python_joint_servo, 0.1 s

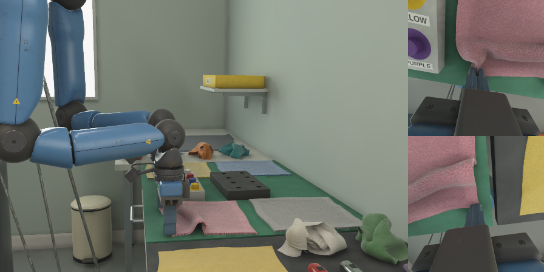R joints -14 -14 109 0 -94 14, 339 -152 815, 1 0 -100, 0 -100 0, 0. L joints -36 -6 103 0 -96 37, 336 28 824, 0 0 -100, 1 -100 0, 4. Torso joints 748. Base. Camera 246 -1070 1181, 18 97 -15, 98 -18 1
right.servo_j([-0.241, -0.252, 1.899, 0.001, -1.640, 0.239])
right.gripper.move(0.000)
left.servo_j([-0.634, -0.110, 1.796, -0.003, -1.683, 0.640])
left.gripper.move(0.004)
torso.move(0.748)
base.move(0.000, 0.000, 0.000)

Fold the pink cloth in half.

right.servo_j([-0.252, -0.284, 1.918, 0.003, -1.634, 0.249])
left.servo_j([-0.653, -0.132, 1.818, -0.001, -1.682, 0.659])
left.gripper.move(0.000)
